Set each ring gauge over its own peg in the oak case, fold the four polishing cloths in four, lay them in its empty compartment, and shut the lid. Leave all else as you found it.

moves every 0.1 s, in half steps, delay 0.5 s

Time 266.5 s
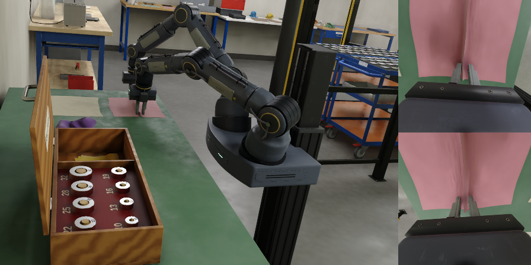C521 R440656720500600500404500471017e494548691 L454655672493597524596500529015e510577602

R503504499500500500497 L503504499500500500497
hold
R504504498500500500497 L506504499
hold
R504502498500500500505
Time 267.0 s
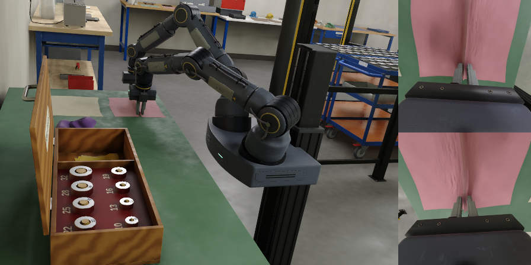C521 R439656720500600500404500471012e494548691 L454655672493597524596499529010e510577602

R504502498500500500497 L504504498498500499497
hold
hold
R504504498498500499508 L506504499500500500500
hold
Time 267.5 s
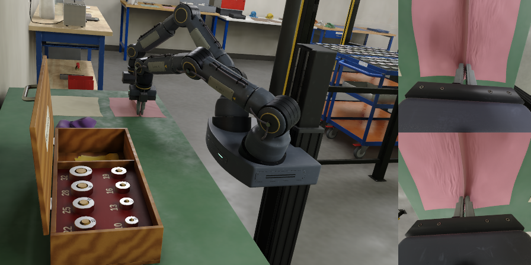C521 R439656720500600500404500471003e494548691 L454655672493597524596500529005e510577602

L504504498500500500508
hold
hold
hold
hold
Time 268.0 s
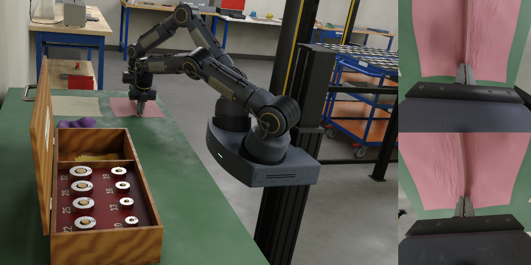C521 R440656720500600500404500471002e494548691 L454655672493597524596500529002e510577603

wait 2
R503494499 L504496498
R504484498 L506486499
R501470498 L504472501
R502462497 L503462499
R503456499 L502456497
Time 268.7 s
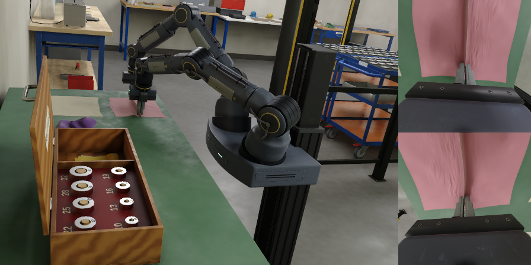C521 R440656720500600500404500471003e494548691 L454655672493597524596500529002e510577602

R503450499 L502452497
R504446491 L506448492
R507446483 L509446484
R509444477 L509442477498500499500
R511444474 L511446474
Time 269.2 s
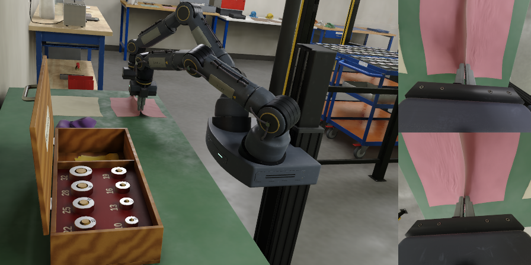C521 R440650720500600500404500471003e496545690 L454649672493597524596500529002e511575602

R513446470 L516450470498500499500
R520450468 L519450465
R525456464 L524454461498500499500
R525462459 L527462460
R528468459 L529470457497500501500
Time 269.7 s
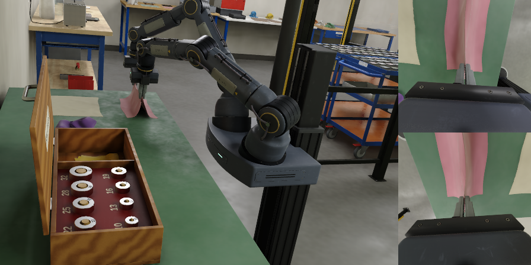C521 R441635716500600500404500471003e503539688 L455635669493597523596499529002e512567599

R532476457 L533478455496500499500
R536486452 L536486452
R537494450 L537494450497500498500
R538498451 L538498448
R539498449 L541500448497500501500
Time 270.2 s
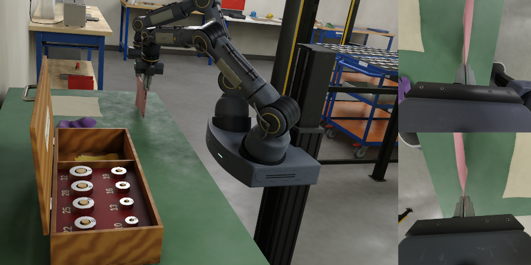C521 R446623707500600500404500471003e513531684 L461623659494597522596499529002e516553590

R539498449 L539498449496500499500
R539498449 L539498449
R537498453 L538498451
R537498453 L538498451498500499500
R536498454 L538498451497500498500
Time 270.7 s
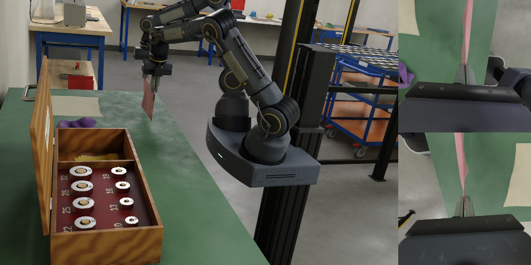C521 R456621694500600500404500471003e524526682 L470621646494598520596500529002e522541578

R533498455 L534500453496500499500
R532498457 L531500455496500499500
R527498460 L527498458
R523498463 L524498461498500499500
R518498466 L521500466497500498500
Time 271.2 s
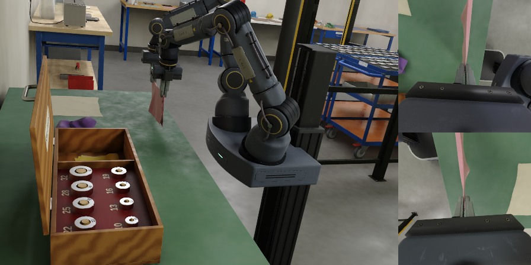C521 R466621681500600500404500471003e533523682 L481620632495598518596500529002e530533568

R516498470 L516500470
R511498474 L512498472
R509498477 L510498475
R507498483 L509498480
R504498491 L505500489497500501500
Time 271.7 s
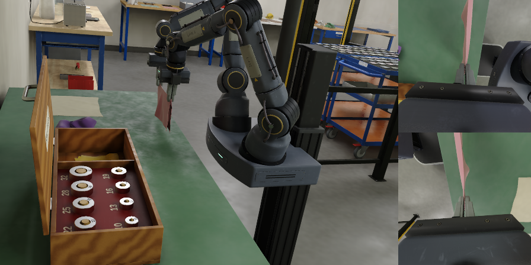C521 R473621670500600500404500471003e540523682 L487620622496599516596500529002e536528559

hold
R503500499
hold
hold
hold
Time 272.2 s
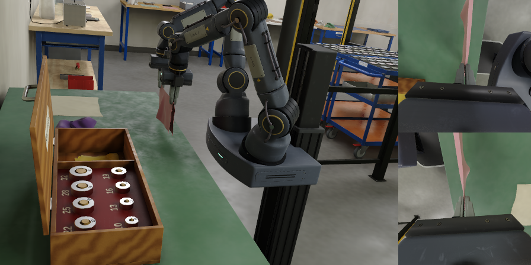C521 R475620663500600500404500471003e541523683 L490621615496599514596499529002e540527555

hold
hold
R503508499501500498500 L502508497501500498500
R500518500503500495500 L502518497502502497500
R491522496503500492500 L492522494502502494500
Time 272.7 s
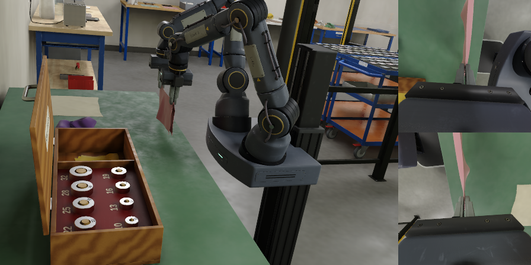C521 R475621663500600500404500471003e540523683 L490621615496599513596500529002e539527555

R480520494503500492500 L481522492501502491500
R476522493503500492500 L477522491502500489500
R477522491504500491500 L477522491502500489500
R478520493505500489500 L478522490503502488500
R478520493503498488500 L478522490503502488500
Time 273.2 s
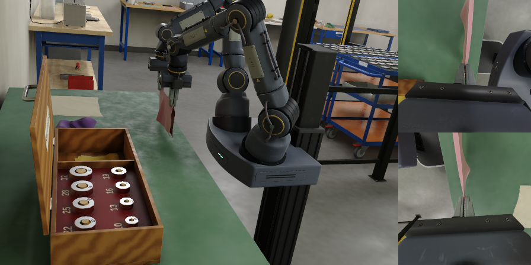C521 R475623663503600501404503471003e538523682 L490623615498599515596497529002e538528555

R477522491505500486500e441516477 L478522490505502486500
R477522491505500486500e439518473 L478522490505502486500e464530500
R477520491505500486500 L477522491505502486500
R478520493506500485500 L478520493505502486500
R478522493506500485500 L478522490504502483500
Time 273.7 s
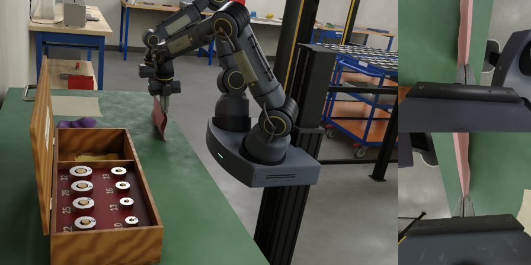C521 R468630661513599504405514471003e522525679 L483630613509598517595486527002e528534555

R477522491506500485500 L478522490504502483500
R477522491505500486500 L478522490506502485500
R478522493505500486500 L477522491505502486500
R478520493505500486500 L477522491505502486500
R477520491505500486500 L480520491503502488500
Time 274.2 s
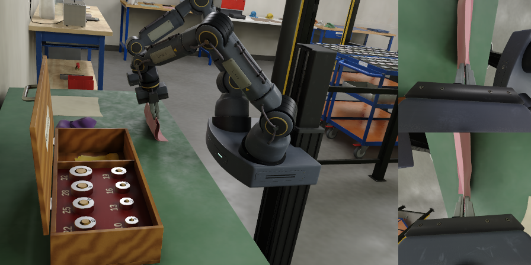C521 R461636659528596508408529472003e506531672 L476636610523595521593472524002e518543555

R477520491505500489500 L478520490503502488500
R478522493504498491500 L478522490502502489500
R478522493504500491500 L478524493502502489500
R477522491503500492500 L478522493503502492500
R477522491502500494500 L478522490502502494500
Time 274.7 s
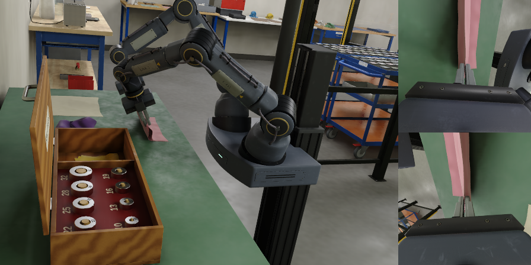C521 R454643657541590512414543473003e491540667 L469643608537589525588457521002e508555555

R477520491502500494500 L478520490501500496500
R477510491 L477512491
R480502494 L478502493
R489498495 L489498495
hold
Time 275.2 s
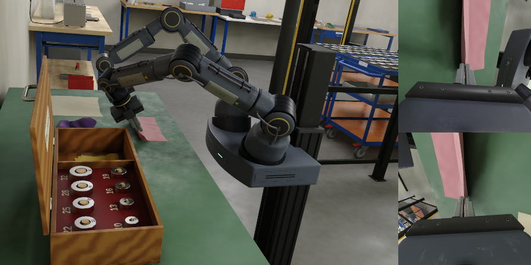C521 R447649654549586515418551475003e481551662 L462649606546585527584449518002e500568557

hold
hold
R502498501500500500510 L502498497500502500510
R502498501500500500508 L502498497500502500509
L503500499500500500500
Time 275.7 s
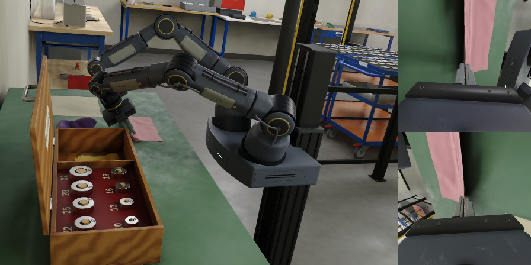C521 R442651653551584515419554475003e476558659 L457651605547584527583447518002e497576559

hold
L504498498
R502498497
R502498497501500503511 L501498498502500501511
R498496496499500504500 L497496498501500503500
R492492497498500506500 L493492495498498506500
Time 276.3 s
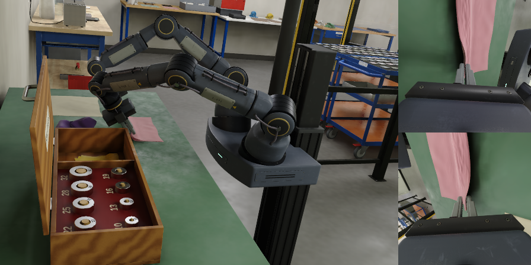C521 R442651653551584515419554475012e476558659 L457652605547584527583447518006e497576559

R486490495498500511500 L489490495498498511500
R483488493495500514500 L485490494495498514500
R481488492495500514500 L481490492494498515500
R481488492495500514500 L481488492495498514500
R486482493496500517500 L486482493497498515500
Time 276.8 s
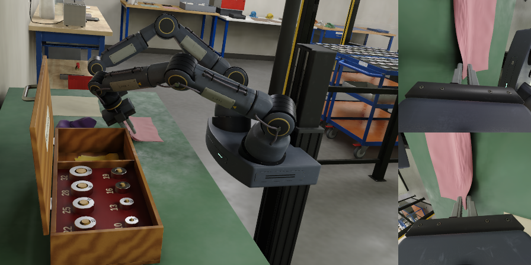C521 R441651653549586515418552475011e476557659 L456651604546584527584448518015e497576559

R491476496495500518500 L489474495496498517500
R497470498495504518500 L497470498495502518500
R501464498496510517503 L501466498495506518500
R502458497495512518500 L501458498495510521500
R503456499494514520500 L503456499495512521503
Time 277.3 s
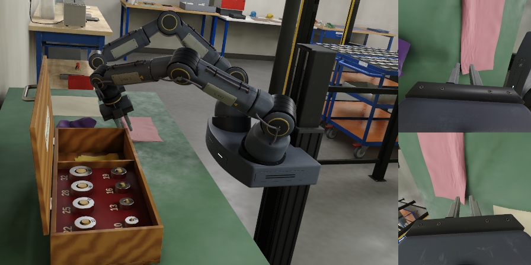C521 R436648651539592512413540473022e478554660 L451649603535590525589460522022e499571559

R511454502494518523500 L504454501495516521500
R519454504494520523500 L507454500497518522504
R525456505495524521500 L510456500498520521500
R530462506496526517504 L512462501500522517504
R535470509498528513500 L511470502500524514500
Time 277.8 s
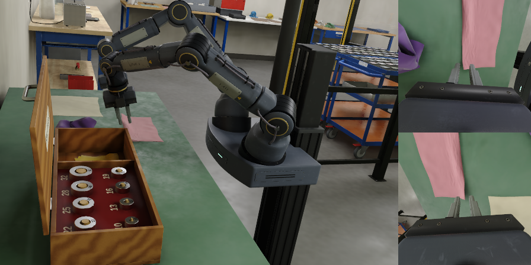C521 R435639651523597505405523478022e487544664 L450639602519596519596478518022e505560558

R539478510498528511503 L511478502500526510500
R544488511498530506500 L513488502501530506500
R547494513497532501500 L514496500502532501504
R547498513497532501500 L516500501500532500500
R547498513497534501504 L515500503500534500503
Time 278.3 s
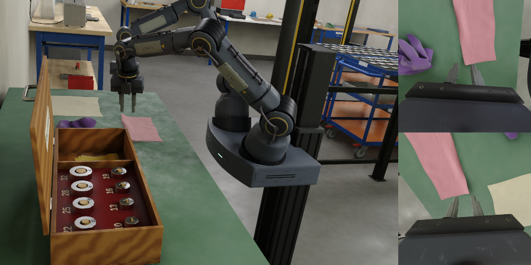C521 R440628652504600497400504499029e503532671 L451628603504599515600496500029e513548556

R547498506497534501500 L515498503500534500500
R546500500497534501503 L511498502500536500500
R543500493497536501500 L510498507500536500500
R540500488497536501500 L508500510501534498505
R534500482499534502500 L506500516503534499500
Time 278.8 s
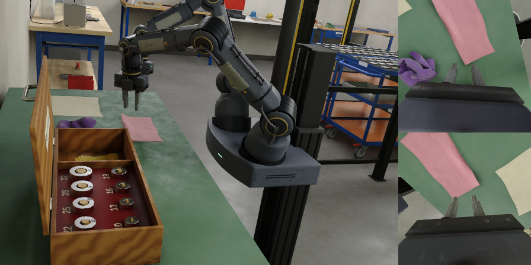C521 R452626656498600495404500529036e517526675 L455626604505599514596500471036e515546554

R527500478499534502504 L502502518500534500500
R522502471498534503500 L499502523500534500500
R514502469498532503500 L494502527500532500504
R512502465497530501500 L492502529502530501500
R512502465497528501504 L494502530502530501500
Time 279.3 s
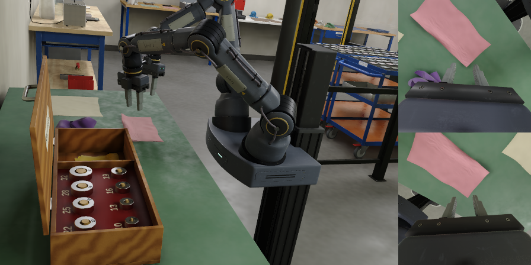C521 R462627656496600493418500557039e527524678 L457626606509599512582499443041e513548554

R512502465499528502500 L493502532500528500500
R513500467499526502500 L493502532500526500503
R513502467499524502500 L493502532500524500500
R511502469499522502503 L493502532500520500500
R510500475499518502500 L492502529500518500500
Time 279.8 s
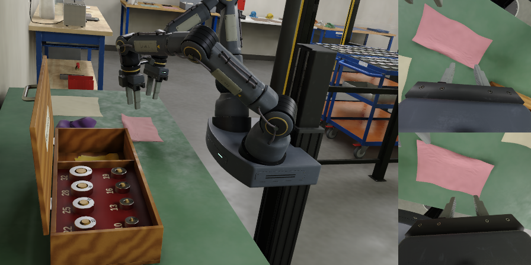C521 R468627647492599493441500581047e530523678 L455627613513599509558500419045e508554560

R509500477499516502500 L494502527502516501500
R508500481501512503500 L497500522502512501500
R506500485501510503500 L498500518499510502503
L497500515499506502500
L499502512500502500500
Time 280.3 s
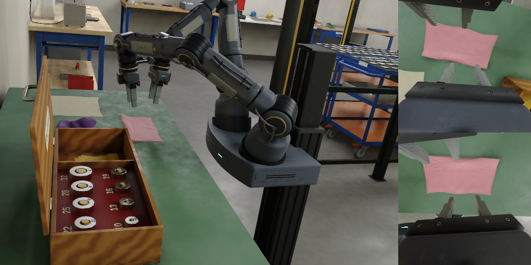C521 R470628639489599495462500592050e529523677 L452628622516599506538499408048e505561570

R503498499 L500500507
L502498501
hold
hold
hold
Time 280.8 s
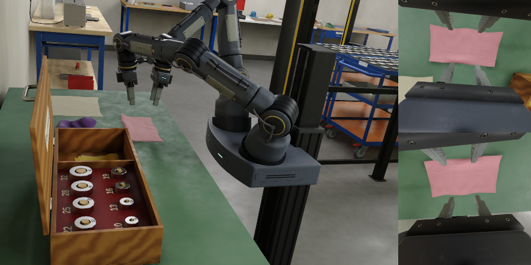C521 R471629635487599496470500595050e529523675 L450629628516599504529499404051e503566577

hold
R502510497 L503510499
R502524497501502498503 L503524499500500500503
R501538496 L502538497
R502546494500500500505 L502546497503500499504
R502554494500500500500 L502554497
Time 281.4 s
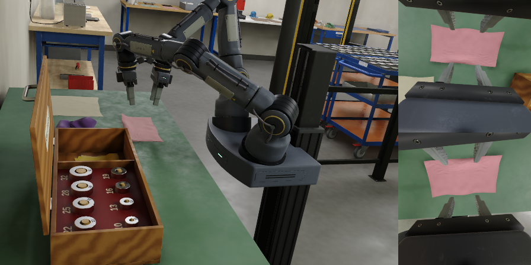C521 R471629635487599496470500595050e529523675 L450629629516599504529499404051e503567578

R502558494499500497500 L502558497
R501556496 L502556497500498500500
R502548497 L503548499
R504540498 L503542499500500500500
R503530499 L501530498
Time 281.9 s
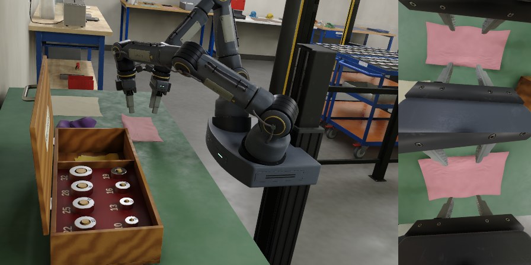C521 R471638634488599496471500596055e522523671 L450638628516599505529500404055e502569577

R501520498 L502520497
R501512498 L504510498
R503506499 L503506499
R503506499 L503508499
R501506498
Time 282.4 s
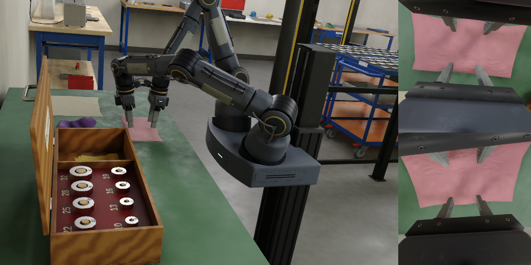C521 R471652634489599496471501596055e510527663 L450652628517598505530500404055e500575577

L501504498
hold
L503504499
hold
hold
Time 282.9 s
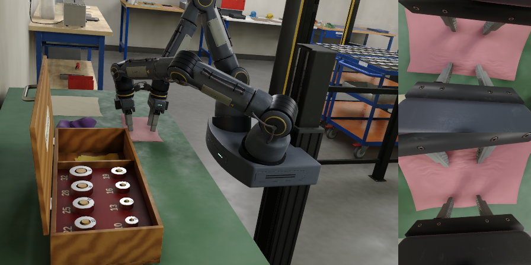C521 R471655634489599496471501596055e507528660 L450655628516599505530500404055e499577577

R503504499500500500494 L503504499500500500493
hold
hold
L503504499500500500504
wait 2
R503504499500500500493 L504504498501500498494
hold
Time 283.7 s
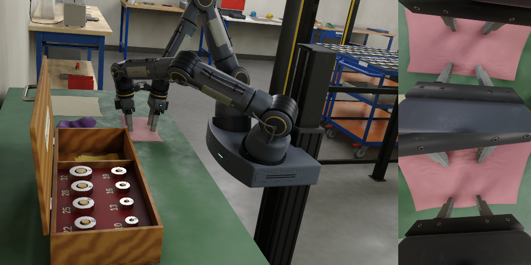C521 R471655634489599497471500596055e507528660 L450655628516599505530500404055e499577577

L503504499500500500500
hold
hold
hold
R503504499500500500494 L504504498500500500494
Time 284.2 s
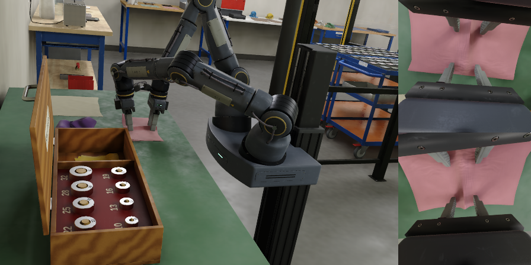C521 R471655634489599496471500596042e507528660 L450655628517598505530500405049e499577577

hold
hold
hold
hold
hold
R503504499500500500494 L503504499500500500493
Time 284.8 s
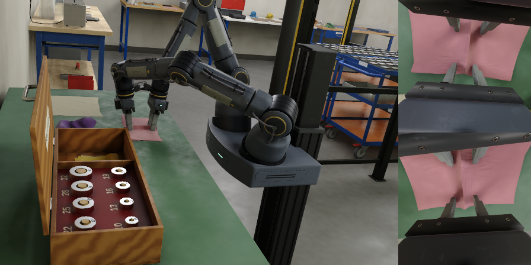C521 R471655634489599496471500596042e507528660 L450655628516599505530500405037e499577577

hold
hold
hold
R503504499500500500494 L503504499501500498494
hold
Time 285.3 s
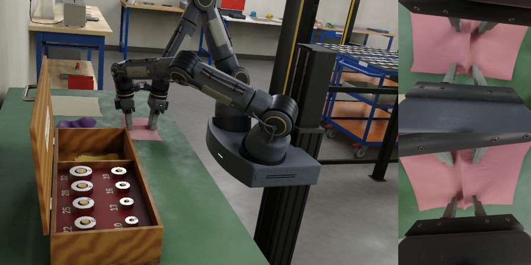C521 R471655634489599496471500596031e507528660 L450655628516599505530500405037e499577577

L502504497500500500500
hold
R503504499500500500493 L503504499500500500494
hold
hold
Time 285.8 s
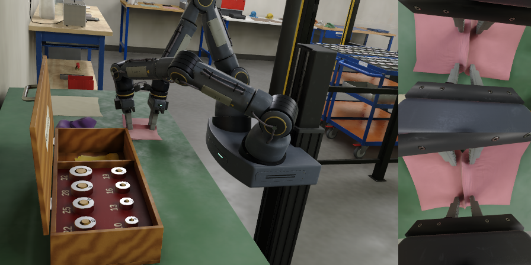C521 R471655634489599496471500596025e507528660 L450655628517598506530500405024e499577577

hold
R503504499500500500494 L504504498500500500493
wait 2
L503504499
R503504499500500500495 L503504499500500500497
L503504499500500500505
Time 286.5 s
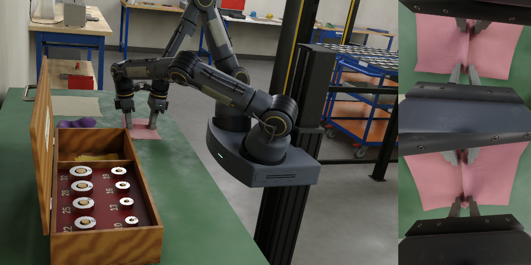C521 R471655634489599496471500596019e507528660 L450655628517598505530500405019e499577577

hold
hold
hold
hold
L503504499500502500508
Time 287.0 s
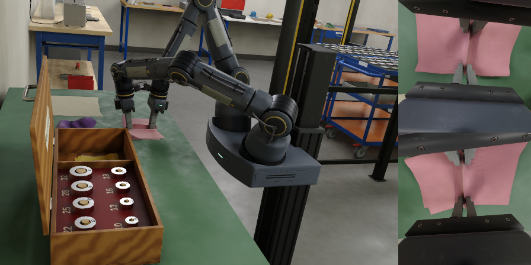C521 R471655634489599496471500596008e507528660 L450655628516598506530500405008e499577577

hold
L503504499500500500508
hold
L504504498500500500508
hold
L504504498500500500508
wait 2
